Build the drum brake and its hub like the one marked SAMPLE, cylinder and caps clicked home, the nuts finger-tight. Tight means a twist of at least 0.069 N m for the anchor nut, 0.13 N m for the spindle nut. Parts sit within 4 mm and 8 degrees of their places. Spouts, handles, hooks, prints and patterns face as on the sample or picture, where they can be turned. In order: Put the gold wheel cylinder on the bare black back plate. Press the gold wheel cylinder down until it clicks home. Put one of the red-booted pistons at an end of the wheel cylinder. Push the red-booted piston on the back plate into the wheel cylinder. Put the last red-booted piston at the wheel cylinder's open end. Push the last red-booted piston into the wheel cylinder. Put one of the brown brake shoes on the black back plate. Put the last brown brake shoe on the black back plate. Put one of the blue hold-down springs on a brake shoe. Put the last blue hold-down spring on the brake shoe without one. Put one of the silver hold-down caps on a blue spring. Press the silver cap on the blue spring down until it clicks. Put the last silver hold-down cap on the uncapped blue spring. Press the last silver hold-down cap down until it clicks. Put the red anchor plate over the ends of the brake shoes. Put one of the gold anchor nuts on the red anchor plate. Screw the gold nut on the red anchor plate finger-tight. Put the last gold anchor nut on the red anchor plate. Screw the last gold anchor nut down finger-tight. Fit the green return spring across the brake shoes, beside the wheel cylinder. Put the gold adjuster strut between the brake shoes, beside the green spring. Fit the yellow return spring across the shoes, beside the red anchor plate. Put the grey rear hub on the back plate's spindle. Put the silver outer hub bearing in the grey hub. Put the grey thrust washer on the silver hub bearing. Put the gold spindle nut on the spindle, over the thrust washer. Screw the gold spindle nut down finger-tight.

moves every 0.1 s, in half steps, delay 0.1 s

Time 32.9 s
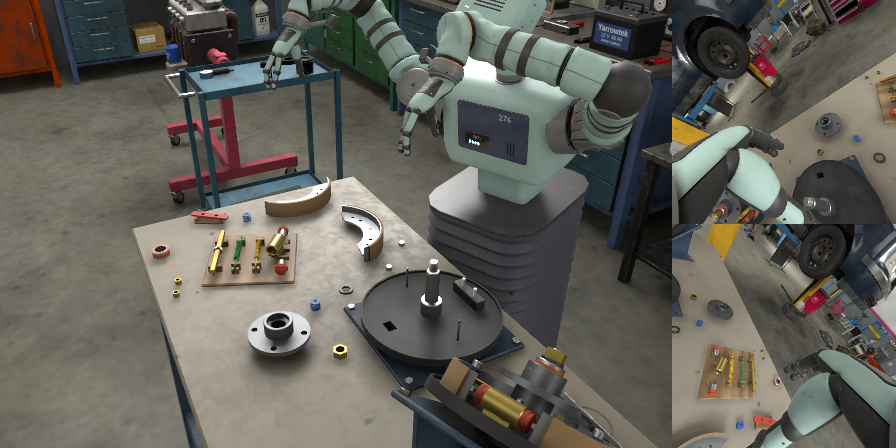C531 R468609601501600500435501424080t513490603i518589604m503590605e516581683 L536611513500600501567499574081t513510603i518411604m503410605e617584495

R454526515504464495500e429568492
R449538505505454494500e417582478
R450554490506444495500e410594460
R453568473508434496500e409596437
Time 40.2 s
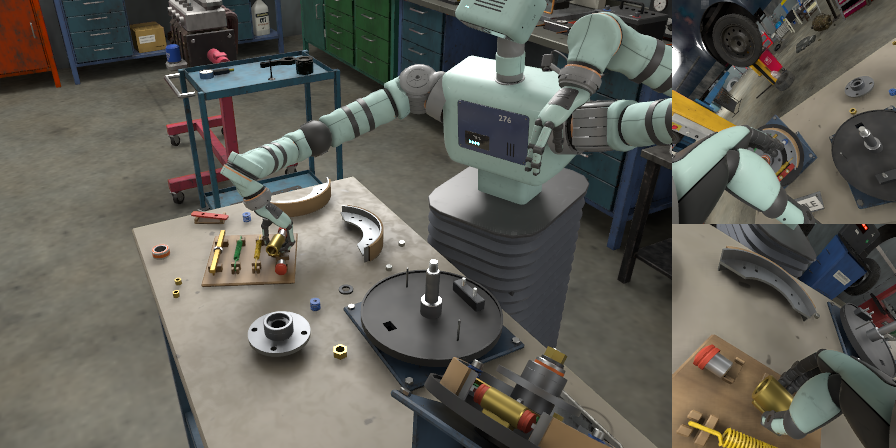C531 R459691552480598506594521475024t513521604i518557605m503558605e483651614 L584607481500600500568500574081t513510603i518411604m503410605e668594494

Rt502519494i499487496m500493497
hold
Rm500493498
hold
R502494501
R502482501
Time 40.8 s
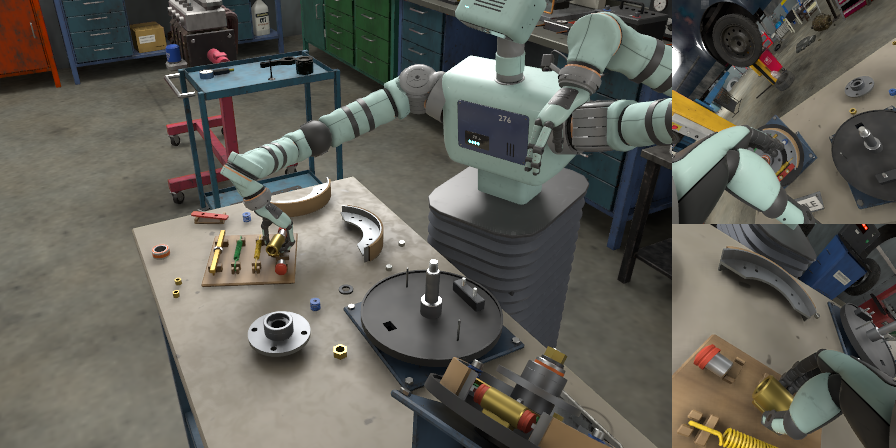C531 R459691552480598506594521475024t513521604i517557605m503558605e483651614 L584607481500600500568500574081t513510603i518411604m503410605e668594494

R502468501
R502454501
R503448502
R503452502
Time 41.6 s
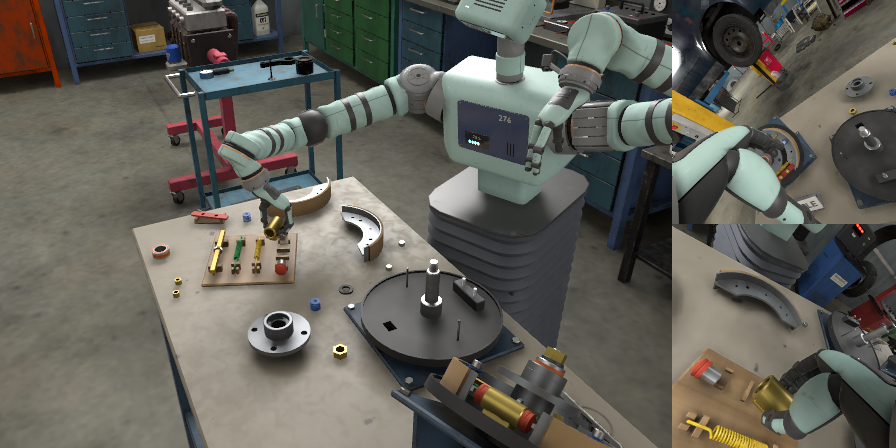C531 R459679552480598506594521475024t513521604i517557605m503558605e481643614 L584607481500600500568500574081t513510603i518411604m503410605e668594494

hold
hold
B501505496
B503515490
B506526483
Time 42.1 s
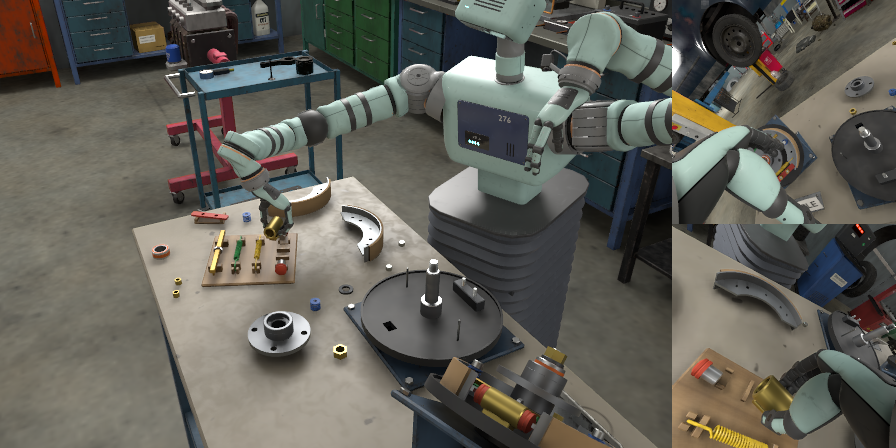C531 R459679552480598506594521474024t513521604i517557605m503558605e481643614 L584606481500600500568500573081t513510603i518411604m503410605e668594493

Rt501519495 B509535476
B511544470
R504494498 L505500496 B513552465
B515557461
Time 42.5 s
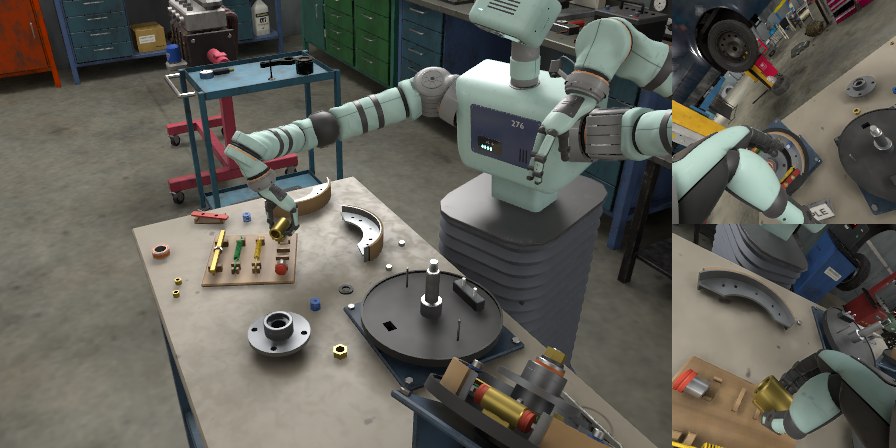C531 R464679550481598507592521468024t513521604i517557605m503558605e490643610 L583606470500600500573500569081t513510603i518411604m503410605e668595476

B516560458
B516563456
B516564456
B516562457
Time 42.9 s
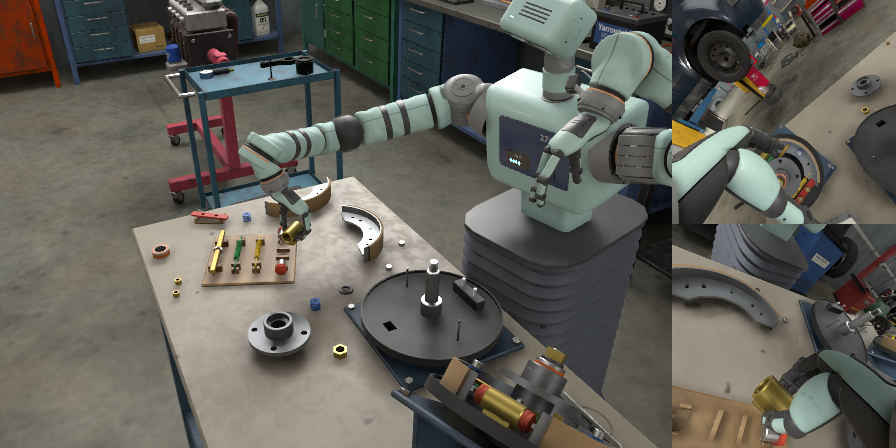C531 R472679545482598510587521456024t513521605i517557605m503558605e505643602 L580607451500600500581500559081t513510603i518411604m503410605e664594447

B516560459
B515555462
B512549466
B510541472
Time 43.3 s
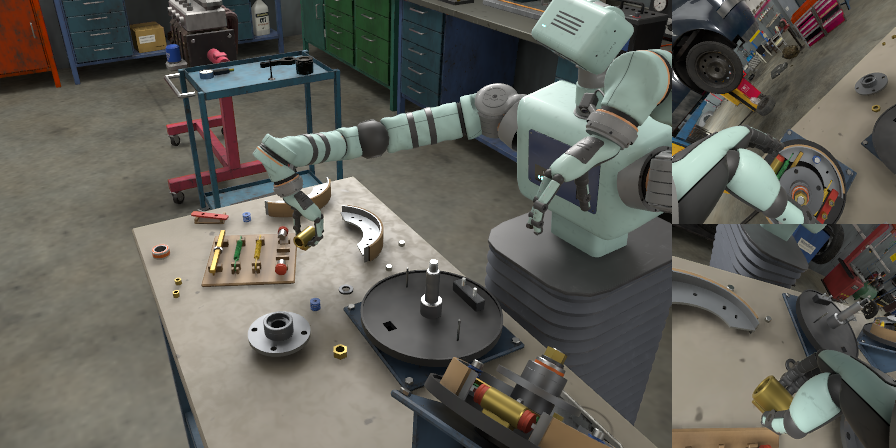C531 R479679539483598512581521446024t513521605i517557605m503558605e519643592 L575607432500600500588500548081t513510603i518411604m503410605e657594417

B508532478
B505522485
B503512492
hold
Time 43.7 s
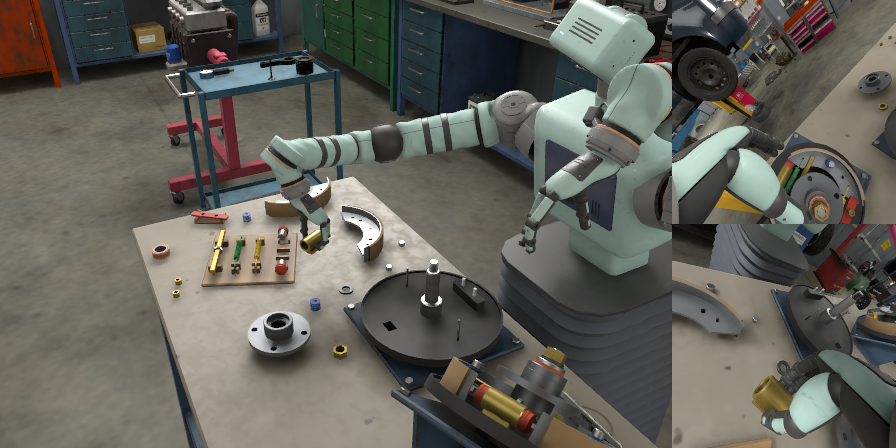C531 R483679536484598514577521440024t513521605i517557605m503558605e526643586 L570607422500600500591500542081t513510603i518411604m503410605e652594402

hold
hold
hold
hold
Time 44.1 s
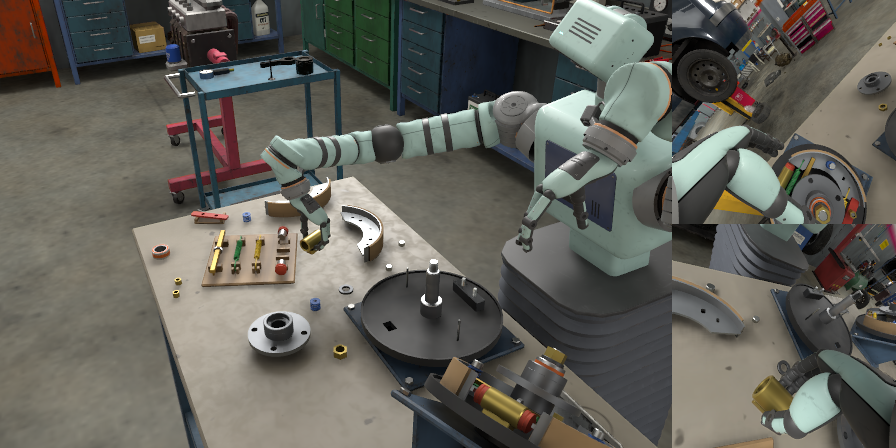C531 R482679537484598513577521440024t513521605i517557605m503558605e527643585 L570606423500600500591500541081t513510603i518411604m503410605e652594401

R507494490500506500500
R512492484500514500500
R518492479500524500500t500519494m501493497
R522492471500532500500
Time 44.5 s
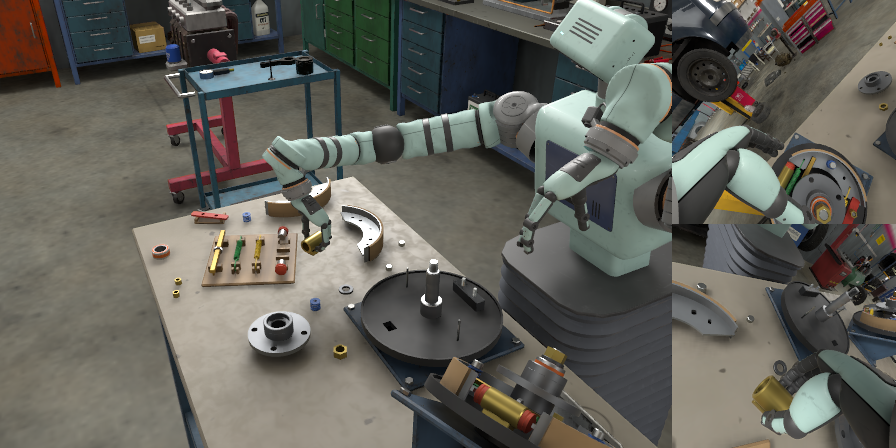C531 R483679534485598514574521436024t513521605i517557605m503558605e527644585 L570607422500600500591500541081t513510603i518411604m503410605e652594401

R524490465500536500500
R526488462500538500500
R527490460499538502500
R526490462497536500500
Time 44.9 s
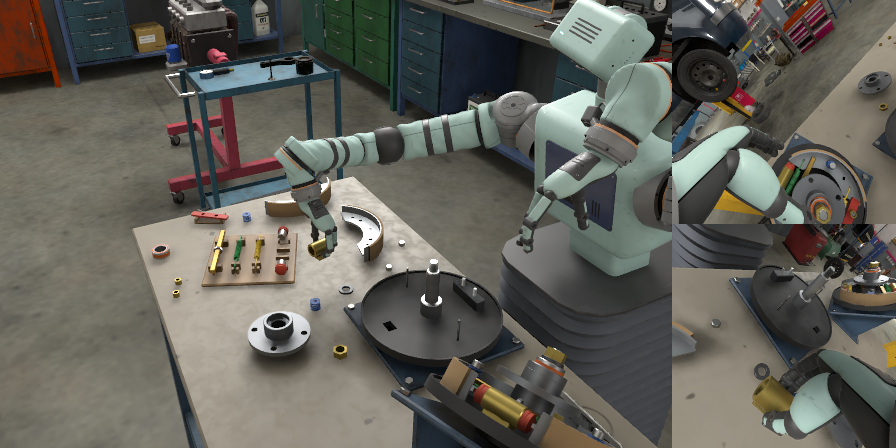C531 R488677527489598518554522419024t511521604i517557605m504558605e527645587 L570607422500600500591500541081t513510603i518411604m503410605e652594401

R526490462498536499500
R526490462498538499500
R526490462500538500500
R526490462500538500500
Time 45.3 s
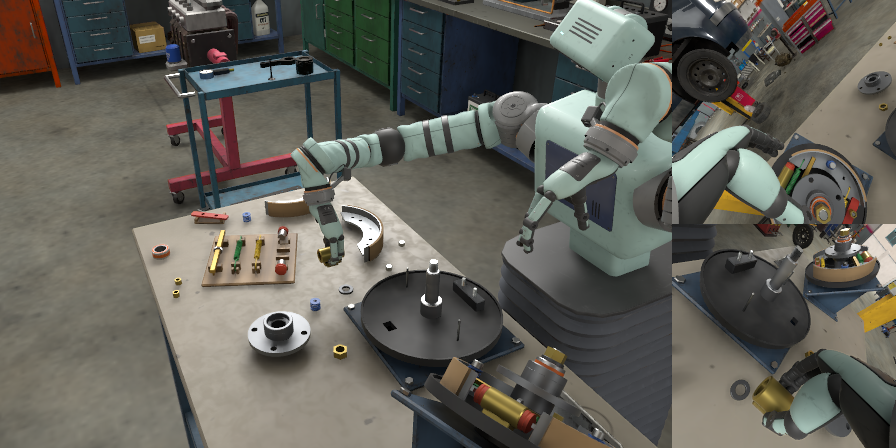C531 R494676518494598520529521407024t511521604i517557605m504558605e528646587 L570607422500600500591500541081t513510603i518411604m503410605e652594401

R525490464497538500500t503519495i500488497
R525492464497538500500
R526492462500536500500
R526490462500536500500e498502479
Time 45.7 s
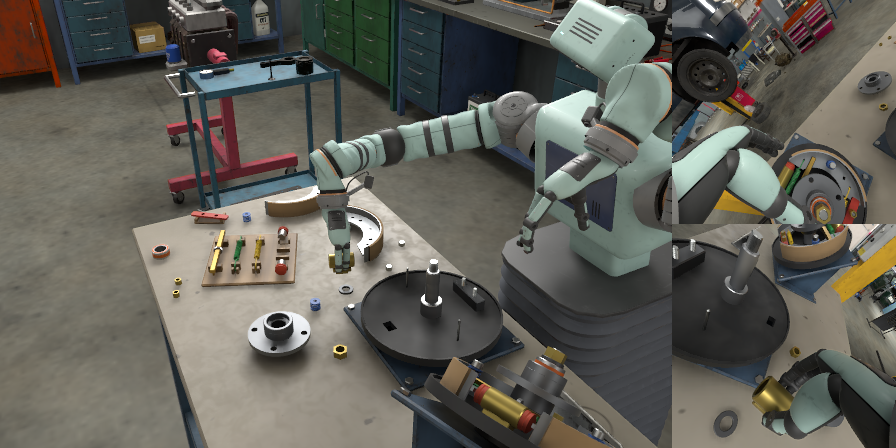C531 R499675509500598521501521402024t512521605i517557605m504558605e527646586 L570607422500600500591500541081t513510603i518411604m503410605e652594401

R526490462500538500500
R525492464500538500500
R525492464499538502500
R526492462497538500500
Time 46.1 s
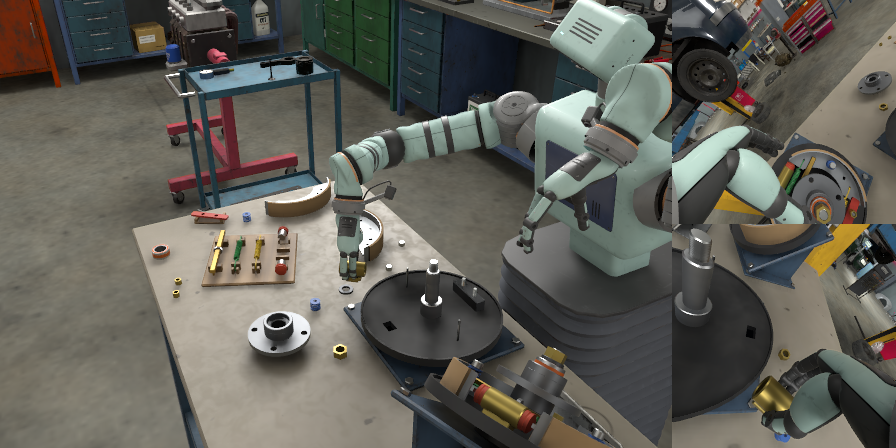C531 R505674501506598521473522406024t512521605i517557605m504558605e527645582 L570607422500600500591500541081t513510603i518411604m503410605e652594401

R525492464498538499500
R525492464500538500500
R526494462500538500500
R526494465500538500500
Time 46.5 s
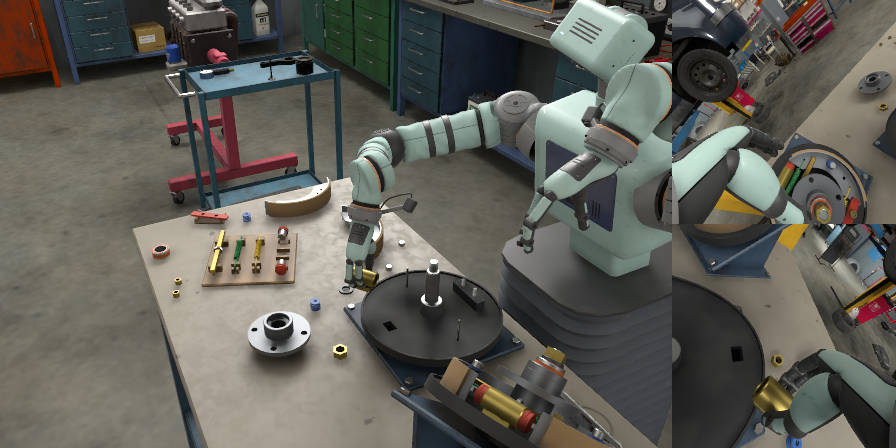C531 R510674492512598518447521418024t512521605i517557605m504558605e526642575 L570607422500600500591500541081t513510603i518411604m503410605e652594401

R526496465499536502500
R525496464499536502500
R525498464498538499500
R526500465498538499500
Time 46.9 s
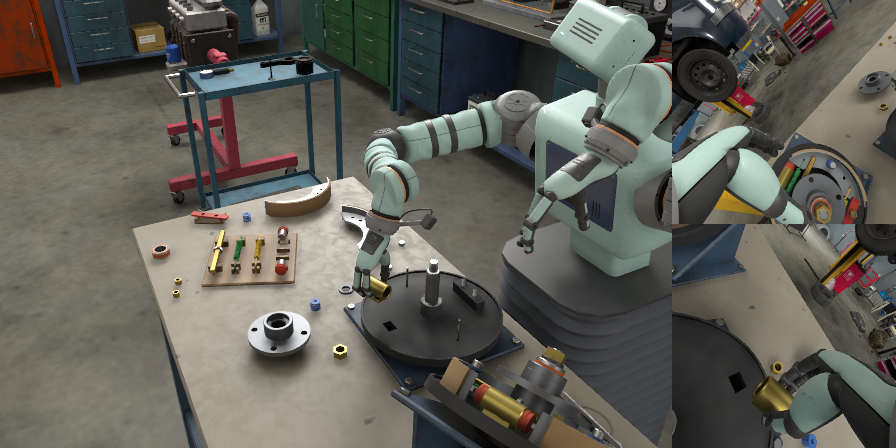C531 R515674483515598514426521436024t512521605i517557605m504558605e526639566 L570607422500600500591500541081t513510603i518411604m503410605e652594401

R524508468500536500500
R520518473500530500500
R514526485499518502500
R504528498
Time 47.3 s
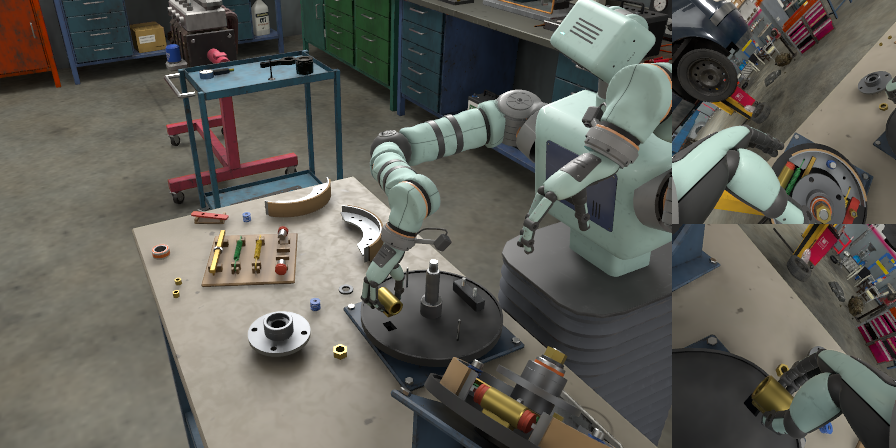C531 R520677475519598509412521457024t512521605i517557605m504558605e528636556 L570607422500600500591500541081t513510603i518411604m503410605e652594401

R500518503e504524498
Rt503519494
hold
R503494502
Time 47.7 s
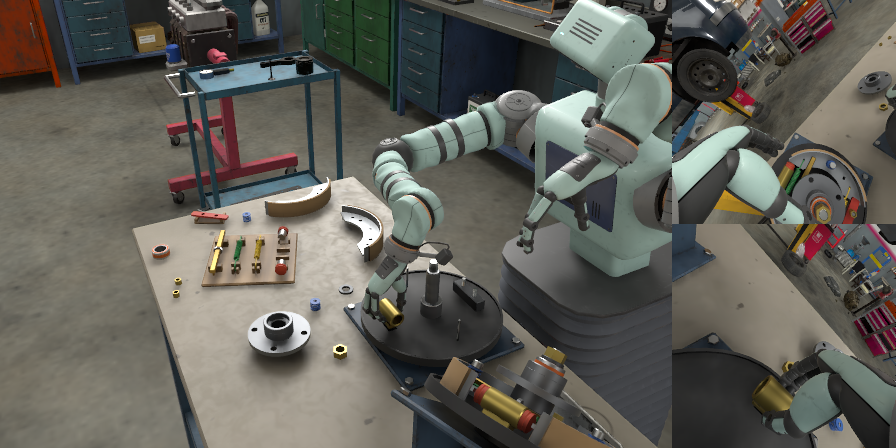C531 R521681475519598508411520460024t513521605i517557605m504558605e528640556 L570607422500600500591500541081t513510603i518411604m503410605e652595401

hold
R502496507
R501496508500502500500
R501500508
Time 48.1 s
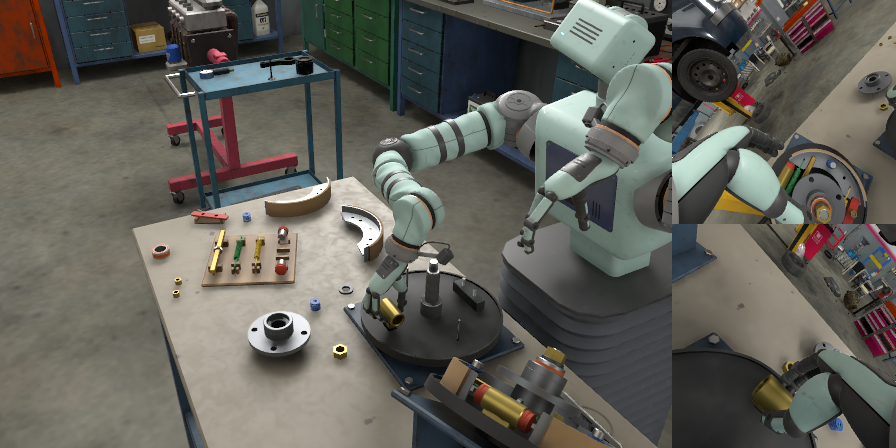C531 R521681475519598508411520460024t514521605i517557605m504558605e528640556 L570607422500600500591500541081t513510603i518411604m503410605e652595401

R501504506
R500506503
R502504501
R500504503
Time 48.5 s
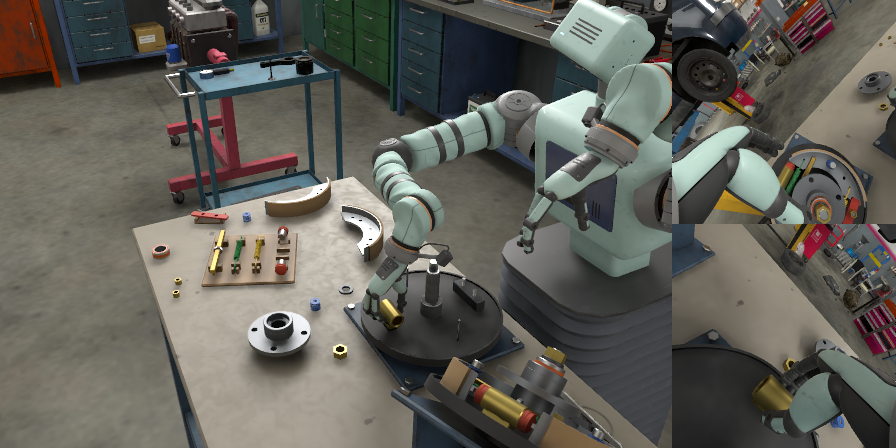C531 R521683476519598508411521460024t514521605i517557605m504558605e528641556 L570607422500600500591500541081t513510603i518411604m503410605e652595401

R502506504
R502508504
R502506501
hold
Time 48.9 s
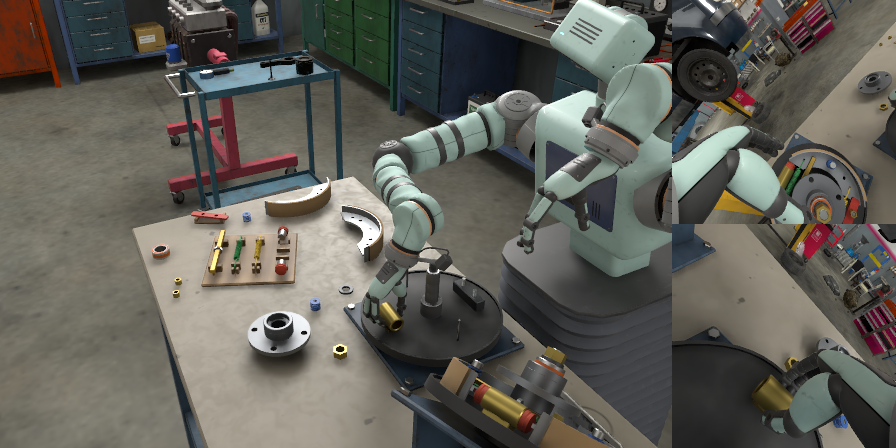C531 R521685476519598508410520460024t513521604i517557606m504558605e529642557 L570607422500600500591500541081t513510603i518411604m503410605e652595401

hold
hold
R502496501
hold
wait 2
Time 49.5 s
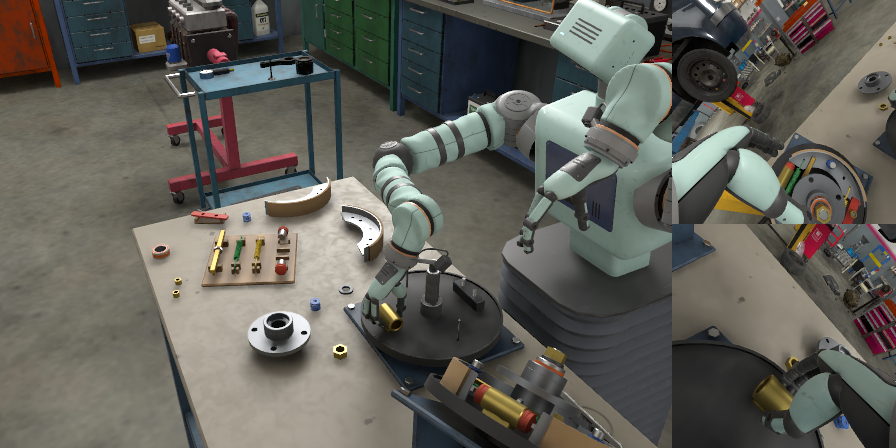C531 R521685476519598508410520460024t513521604i517557605m504558605e529642556 L570607422500600500591500541081t513510603i518411604m503410605e652595401

Rt501516496i500489497m500494499
Rt500507499i500495499m500498500
Rt500499500i500501500m500500499
Rm500501500
Rt501499500i500502500m500502500
Rt501498500i500502500m500502500
Rt501495500i500505500m500504500
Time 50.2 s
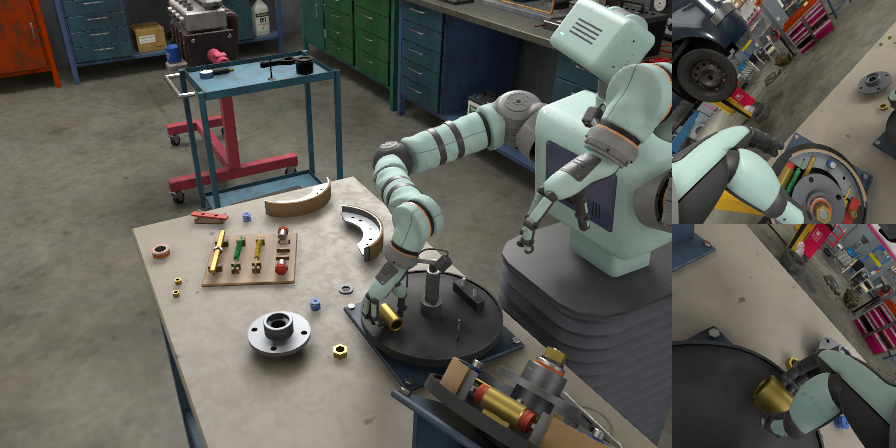C531 R521685475519598508410520460028t513519605i518560606m504560605e529642556 L570607422500600500591500541081t513510603i518411604m503410605e652595401

R500498503t500495500i500505500m500505500
Rm500503500
hold
hold
R502484504
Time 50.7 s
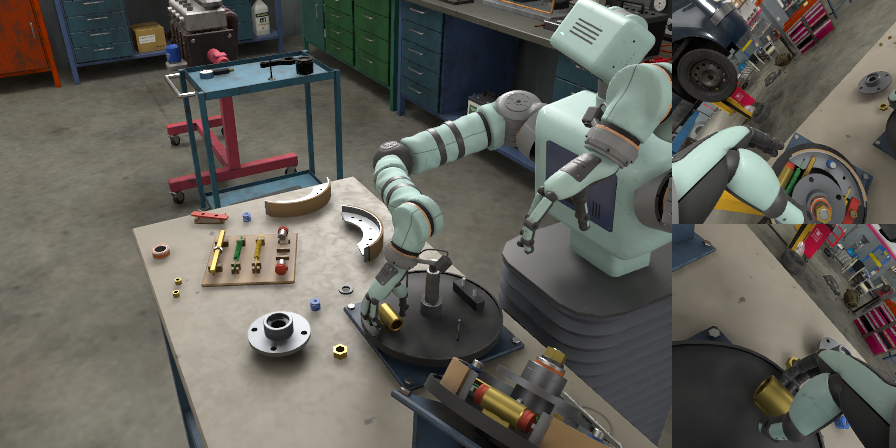C531 R521685475519598508411520460038t513514605i518565606m504564605e529642556 L570607422500600500591500541081t513510603i518411604m503410605e652595401

R503468502500498500500
R500462500
R497464498
R497476498
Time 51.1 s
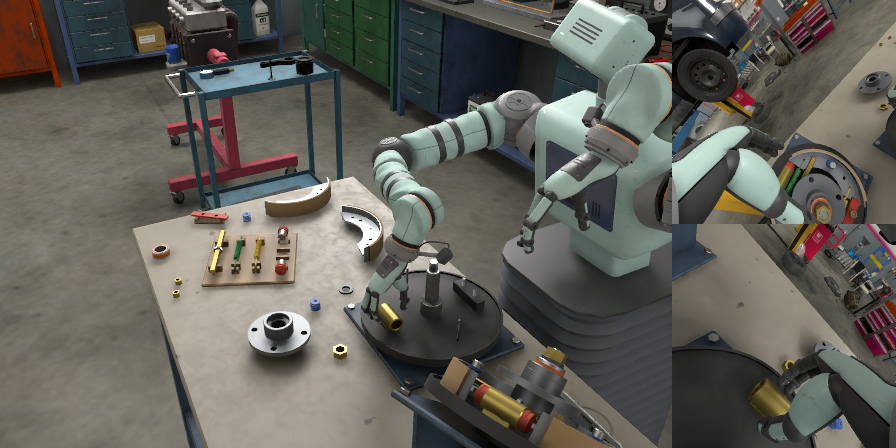C531 R521680475519598508411521460038t513514605i518565606m504564605e528639556 L570607422500600500591500541081t513510603i518411604m503410605e652595401

R500490500500498500500
hold
R500496503500500500500
Rt500503500i500498500m500499500
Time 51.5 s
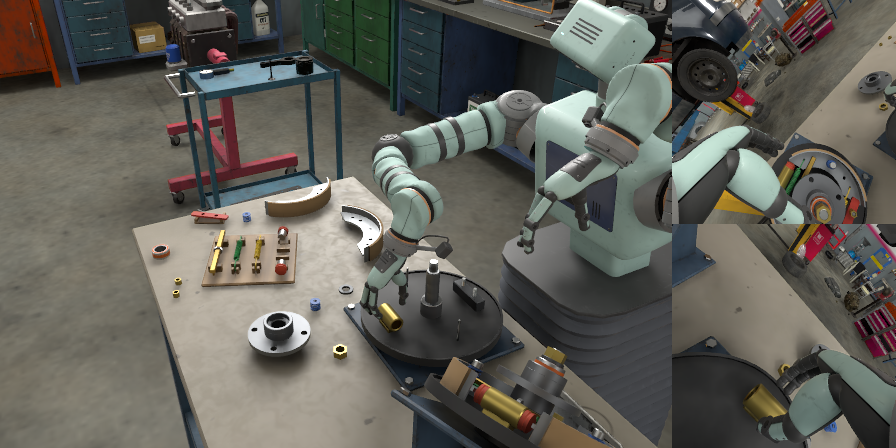C531 R520678475519598509411521459038t513514605i518565606m504564605e528638555 L570607422500600500591500541081t513510603i518411604m503410605e652595401

R502498504t500509500i500492500m500493500
R502500504t499513500i500487500m500488500
R499500504t499509500i500493500m500491500
R499500504t500509498i500493498m500497499
Rt500501500i500497500m500499500
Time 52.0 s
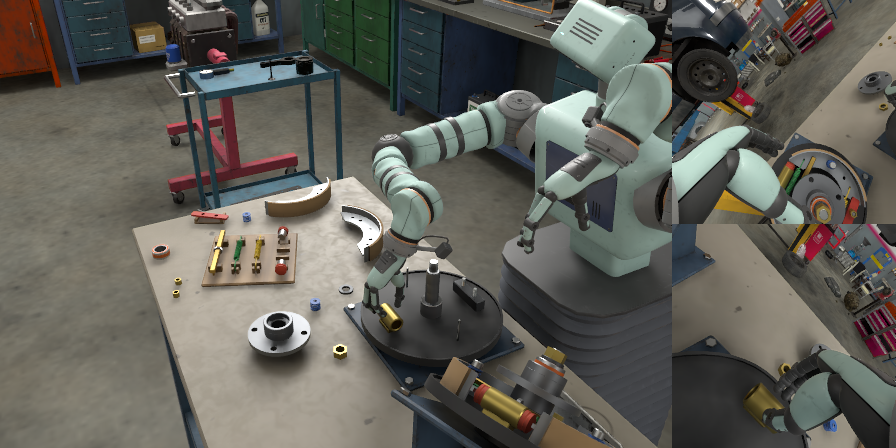C531 R520678475519598509411521459017t512524605i518555606m504554605e528638556 L570607422500600500591500541081t513510603i518411604m503410605e652595401

R502500504t501505499i500496499m500498500
R501500506t502518493i499487496m500493498
R499500504t500500501i500499500m500498500
R500502503t501508497i500494498m500497499
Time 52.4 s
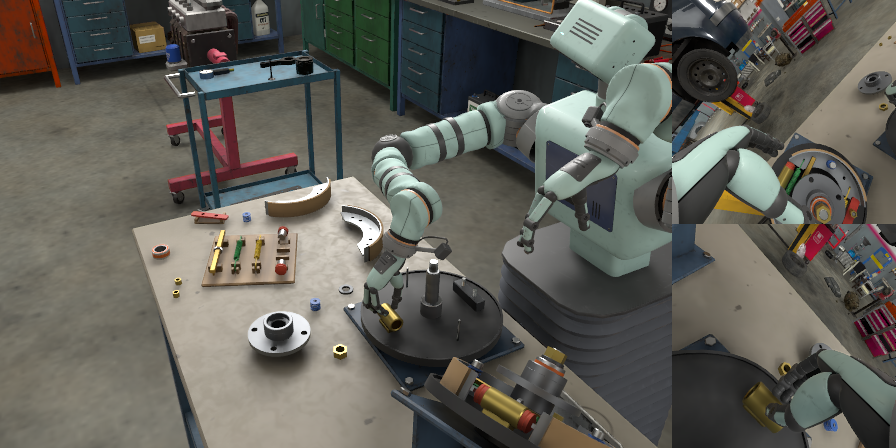C531 R520679475519598509411521459004t513533603i517548604m504551605e528638556 L570607422500600500591500541081t513510603i518411604m503410605e652595401

R502506504t499492503i501505502m500501502
R502506504m500501501
R503510502t499493502i500507502
R503512502i500505501
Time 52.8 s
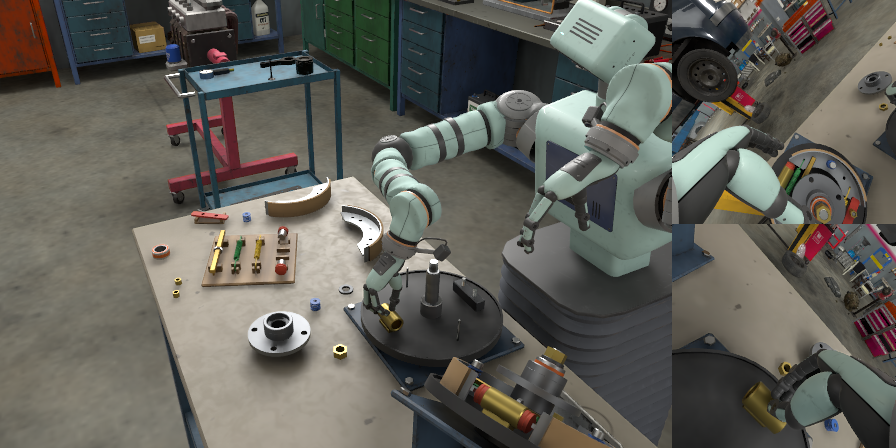C531 R520680475519598509411520459005t513531604i518548605m504550605e528639556 L570607422500600500591500541081t513510603i518411604m503410605e652595401

R505514504t500498500i500501500m500502501
R505516504m500503502
R505520504
R505522504m500504504
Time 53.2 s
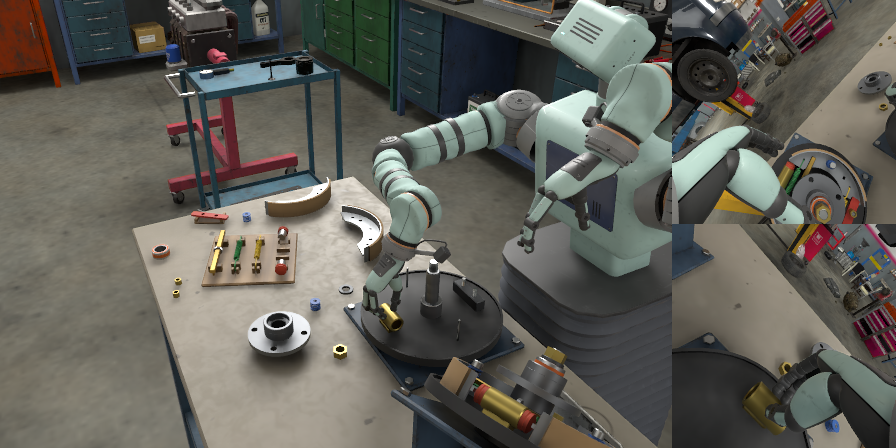C531 R519680475518598509411520459010t512528604i518552605m504549603e528639556 L570607422500600500591500541081t513510603i518411604m503410605e652595401

R505526504m500506504
R505528504t501507499i500496499m500503503
R506532505t501507498m500503502
Ri500496499
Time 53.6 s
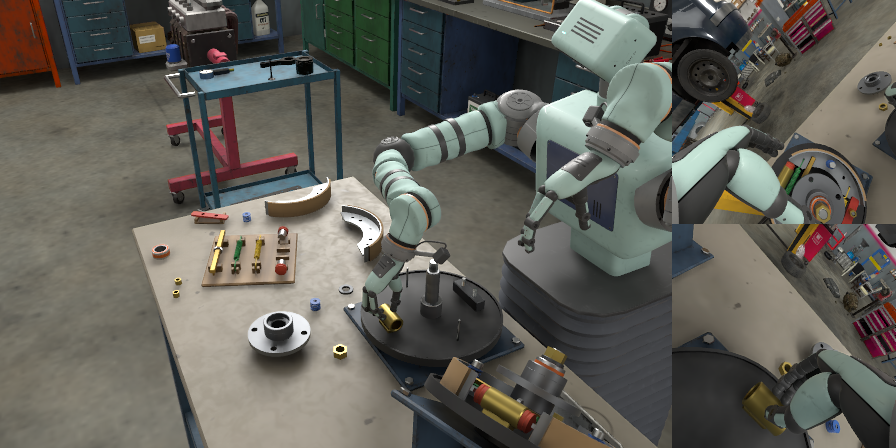C531 R519681475518598509411520459010t512527604i518551605m504549602e528640556 L570607422500600500591500541081t513510603i518411604m503410605e651595401

R497498500500500500500
R497498500
L499496502
hold
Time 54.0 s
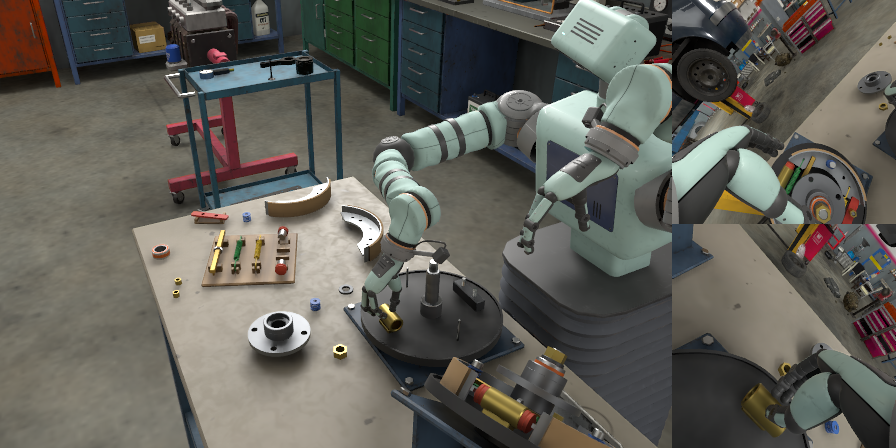C531 R519681475518598509411520459009t512527604i518548604m504552604e528639556 L570607422500600500591500541081t513510603i518411604m503410605e651595401

hold
hold
R500490503t501505499i499500500
R500476503t501500500i500505501m500503501
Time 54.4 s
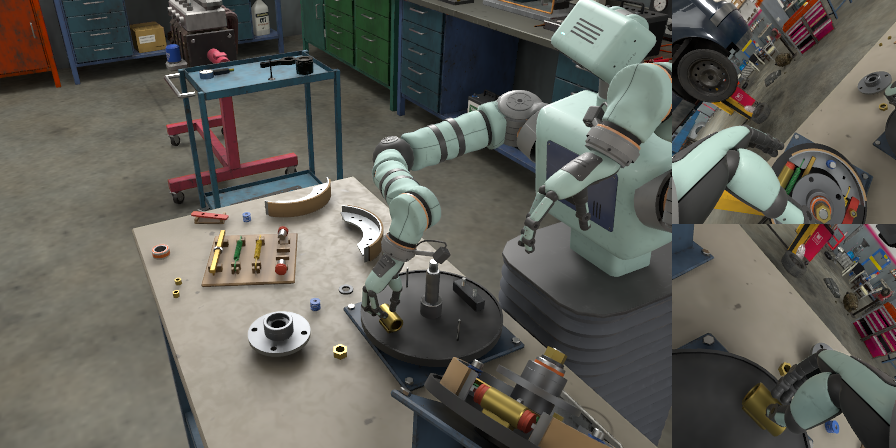C531 R519681475518598509411520459008t512529604i518547604m504552604e528639556 L570607422500600500591500541081t513510603i518411604m503410605e652595401

R500470503t500491501i500511501m500507501
R502472504t500487502i500512501m500508501
R502480504t500489501m500506500
Ri500504500
